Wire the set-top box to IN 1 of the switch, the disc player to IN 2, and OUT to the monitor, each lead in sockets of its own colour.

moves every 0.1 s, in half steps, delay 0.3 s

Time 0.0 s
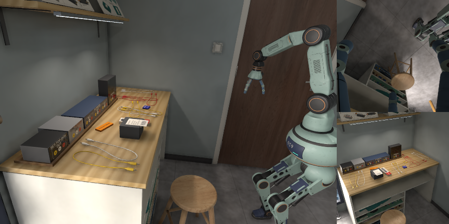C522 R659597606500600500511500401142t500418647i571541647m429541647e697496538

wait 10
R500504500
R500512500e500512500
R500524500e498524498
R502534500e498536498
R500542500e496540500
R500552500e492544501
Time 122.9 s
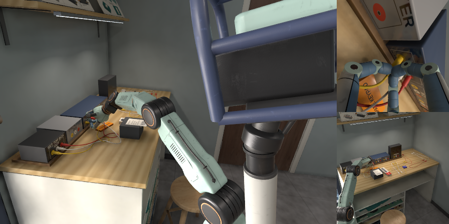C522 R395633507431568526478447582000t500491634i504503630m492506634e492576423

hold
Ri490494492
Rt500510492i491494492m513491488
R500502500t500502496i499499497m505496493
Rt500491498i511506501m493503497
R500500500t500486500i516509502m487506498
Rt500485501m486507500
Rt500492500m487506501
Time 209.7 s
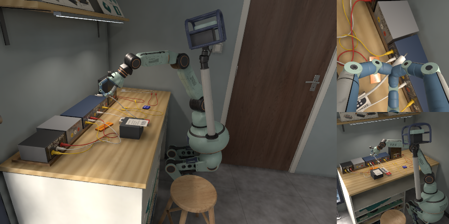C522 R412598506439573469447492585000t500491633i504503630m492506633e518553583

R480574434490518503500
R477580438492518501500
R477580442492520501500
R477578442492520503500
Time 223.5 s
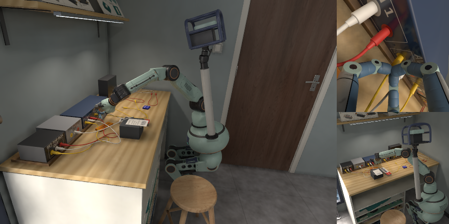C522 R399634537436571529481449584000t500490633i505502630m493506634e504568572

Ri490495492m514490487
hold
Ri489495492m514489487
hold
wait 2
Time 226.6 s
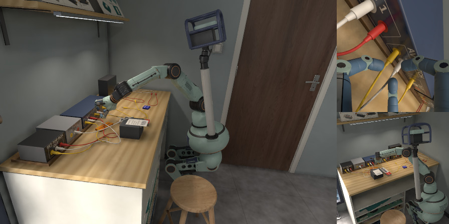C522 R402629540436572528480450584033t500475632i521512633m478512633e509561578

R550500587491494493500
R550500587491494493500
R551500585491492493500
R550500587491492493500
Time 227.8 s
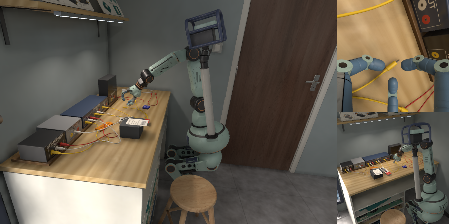C522 R432633591443582502462471588032t500476632i521512633m479512633e542539608

hold
hold
R488514497t500504500i495497500m504498500
R478526496500500498500
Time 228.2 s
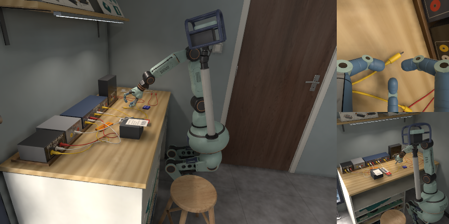C522 R434635594444583501460472587032t500476632i521512633m479512633e542539608

R480530498t500504500m504498500
R490526499t500503500i495497500m504497500
R496520500t500503500i495497500m504497500
R498514500t500503500i495497500m504497500
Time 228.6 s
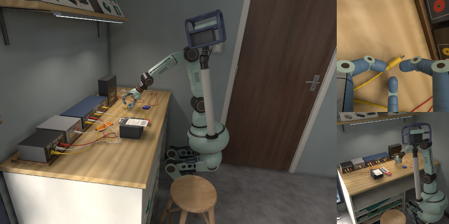C522 R430640593445583501460472587024t500480632i517510633m482511633e537541607

R500506500t500504500i495497500m504498500
Rt500504500i495497499m504498500
Rt500504500i499500499m504498500
Rt500504500m500500499
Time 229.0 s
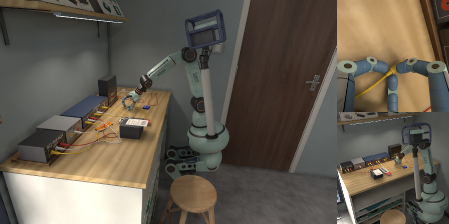C522 R430643593445583501460472587014t500484632i511507633m487508633e535541606

R500494500t500504500m499501499
R500480500t500504500
R498470498t500504500
R499468494t500504500
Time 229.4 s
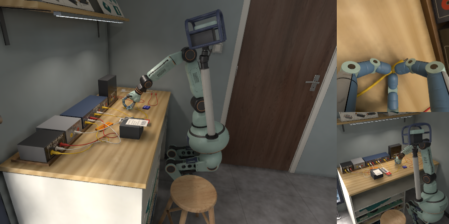C522 R430642593445583501460472587008t500490632i510506632m487507632e535541606

R497470490t500504500
R497472488t500504497i494496496m507496496
R499484492t500502500i497498500m504498500
Ri497498501m503498501
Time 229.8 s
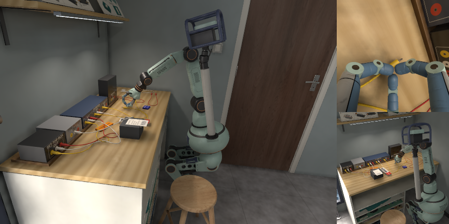C522 R429636592445583501460472587006t500494632i510506632m487508632e538540607

Ri497498501m502499502
Ri496497500m504498500
Rt500492500i504502500m498501500
R502502502t500481500i513507499m488507499
R506502505
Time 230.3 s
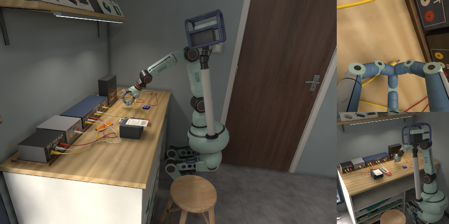C522 R429634591445583501460472587001t500495633i508505634m491505633e539540607

R508502505m491505500
R510504505t500497499
R510504505
R510504505500500502500
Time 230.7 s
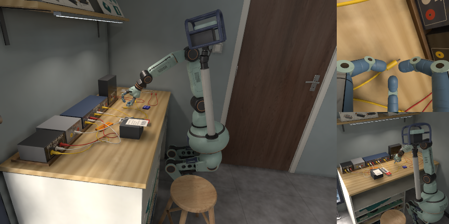C522 R431634592445583501460472587030t500476633i520511633m480511632e540540607

R508504505
R506502505
R506502505
R506502505
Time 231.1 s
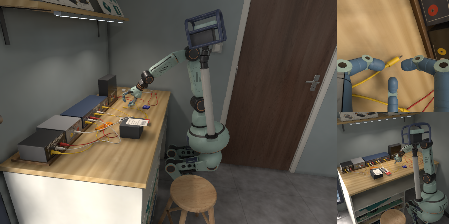C522 R432635593444583501460472587031t500476632i521512633m480512632e541539607

R504502502
hold
hold
R488516499t500505500i496497500m504498500
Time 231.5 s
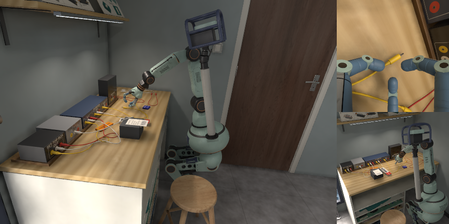C522 R433635593444583501460472587031t500476632i521512633m480512632e542539607

R478532498498504500500
R480534498498506500500t500505500i496498500m504498500
R490528499500506500500t500503500i495498500m504497500
R496520500t500503500i495498500m504497500
R500512500t500503500i496497500m504497500
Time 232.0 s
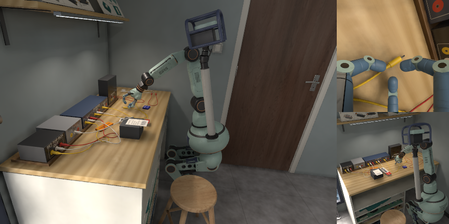C522 R430641593444583502462473589023t500481632i517510633m483510632e536541607

Rt500503501i496497500m504497500
R500506502t500504501i496497500m504497500
Rt500504500i495498500m504497500
Rt500505500i500501500m499500500
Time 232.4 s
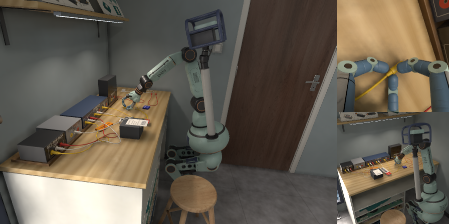C522 R430643593444583503464473589014t500484632i513507633m487508632e535541606

Rt500505500i501501500
Rt500502498i497498498m504497497
R500494502t500502497i494496497m506496496
R500482502m506496497
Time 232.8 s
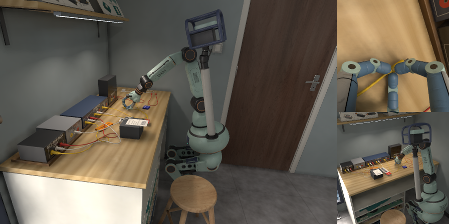C522 R430643593444583503464472589008t500489633i511507632m489507633e535541606

R498472498m506496497
R499468494t500503498i497498499
R497468490t500504498i497498499m506496496
R497472488t500505497i497498498m507495495
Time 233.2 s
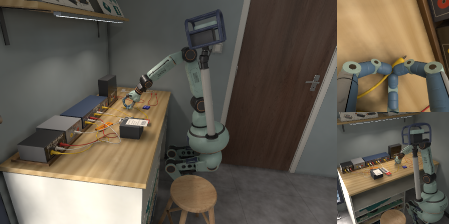C522 R430640593444583503464472589003t500489632i507504630m491506632e536541606

R499484492i496498497m508495494
Rt500506496i495498497m509494493
hold
Rt500507495i494497496m510493492
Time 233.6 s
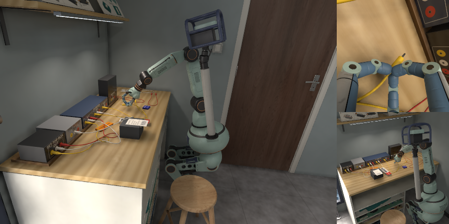C522 R429634591444583503464472589001t500490632i505503630m492506632e538540607

R500498498
R499484486498500500500t500508495i493496495m511492491
R497464472494500499500t500509494i492496494m512492490
R496444457490502501500
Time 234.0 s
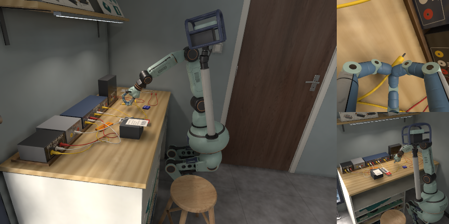C522 R429634591444583503464472589001t500490632i505503629m492506633e539540607

R493430445488502503500
R494420437488502503500
R492418433486504503500
R492422431486504503500
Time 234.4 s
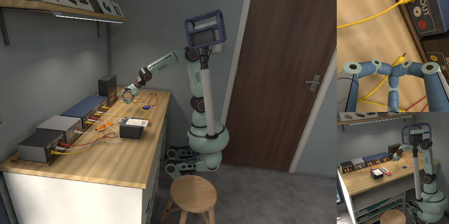C522 R428622582443582498465478591001t500490632i505503629m492506633e541539607

R490428427486502503500t500509494i492495494m513491490
R487440417484502503500
R484454408484502503500
R481470400486502503500t500511492i490494492m514490487
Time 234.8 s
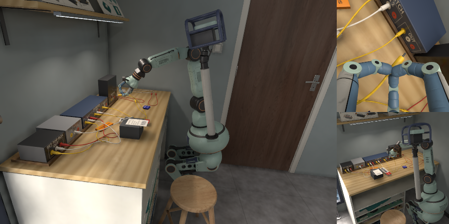C522 R427607569442581492467485593001t500490632i505503629m492506633e541539607

R479484398486502505500t500512491i488494490m516489485
R477490396486504505500t500514490i487493489m517488484
R477490396486504503500
R477494396486502503500m518488483
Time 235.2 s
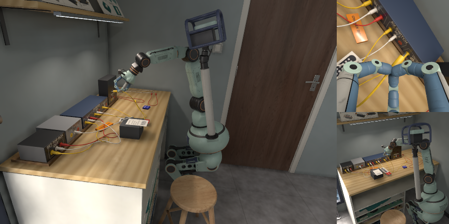C522 R423598548440579485469495595001t500490633i505502629m492506633e534542601

R479500398484502505500i486492489
R481510398484502505500
R481522398486502505500
R483536404486504505500
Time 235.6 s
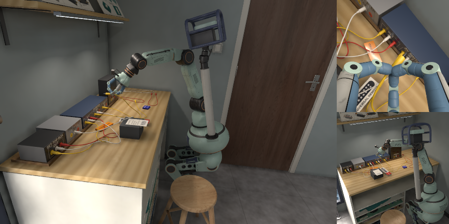C522 R418596525438575478472505596000t500491633i505503630m492506633e524547590

R484548408486504505500
R484552408484502505500
R484556408484502505500
R482560412486502505500
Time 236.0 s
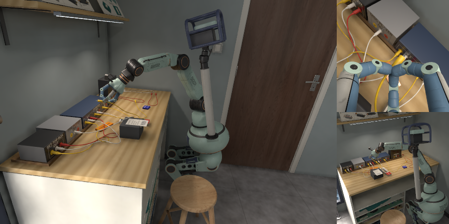C522 R414602503435571472475514596000t500490633i505503630m492506634e517555578

R477560418486502505500
R466566427486504505500
R457568438486504505500
R458564456488502505500
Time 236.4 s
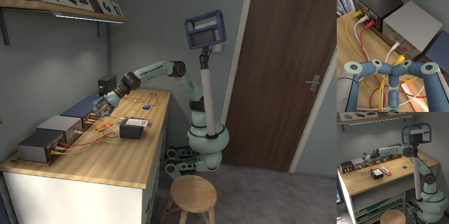C522 R410615483433566466476524594000t500490633i505503630m492506634e510566566

R464554475490502503500
R473542490492502503500
R482530496t500513491i488493490m516489485
R492514499498500502500t500510493i490495493m514491488
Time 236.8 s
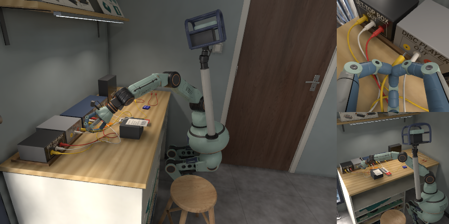C522 R401629471430561462478532592000t500490633i505503630m492506634e504580557

hold
R500500502m514490488
hold
hold
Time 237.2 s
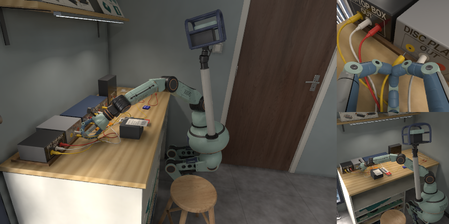C522 R398634470429559461478535591000t500491633i505503630m492506634e502583556

R492498503500500496500
R484498505499500494500
R482498502498498496500
R484498503
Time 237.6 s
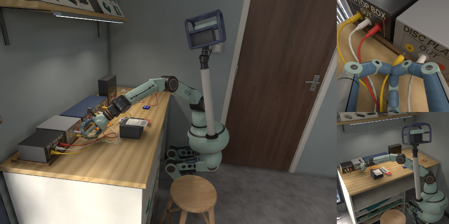C522 R398634470429559461478535591000t500491633i505503630m493506634e502583556

R488500501500500500500
R490500501
R492500501
Rt500511492i489494492m515490487
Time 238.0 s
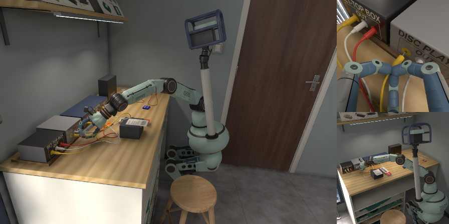C522 R394634471431561460479536591000t500491633i505503630m493506634e500587555

Rt500513491i488493490m516489485
Rt500514489i486492488m518488483
R496500500t500515489m519488482
R484502501500502502500
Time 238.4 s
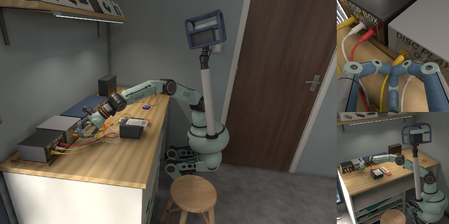C522 R394634470431560460479536591000t500491633i505503630m492506634e500588555

R474504502500504504500
R480504502
hold
R498502502500500502500i486492488
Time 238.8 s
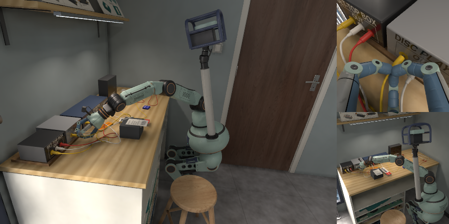C522 R391634470430559461479536591000t500491633i504503630m492506634e499590554

R504502500
R506502501
Rt500513490i487493490m517488484
Rt500514489i486492488m518488482
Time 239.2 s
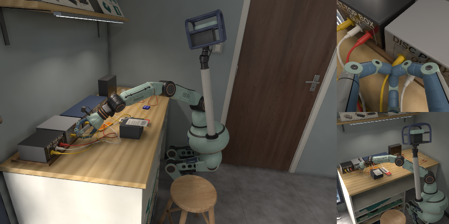C522 R391634471429559461479536591000t500491633i505503630m492506634e499590555

Rt500515488i485491487m519487481
hold
hold
hold
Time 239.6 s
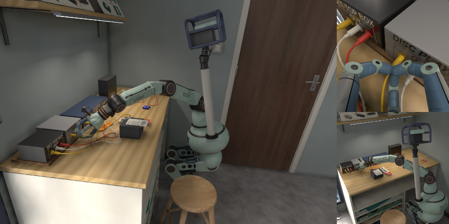C522 R391634471429559461479536591000t500491634i505503631m493506634e499589555

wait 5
Rt500513490i487492489m517488484
Rt500511492i489494492m514489487
hold
Rt500509493i491495493m512490488
R498500500t500501496i500500497m503496493
Rt500490499i511507501m491503497
R498500500t500486500i515509502m486506499
R504496500t500485501m485507501
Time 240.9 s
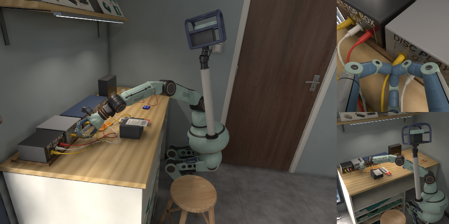C522 R392634471429559461479536591001t500491633i505503631m493506634e499589555

R514492497t500493500m492504501
R524484496502500500500
R536478497i502501500
R543472516508500499500
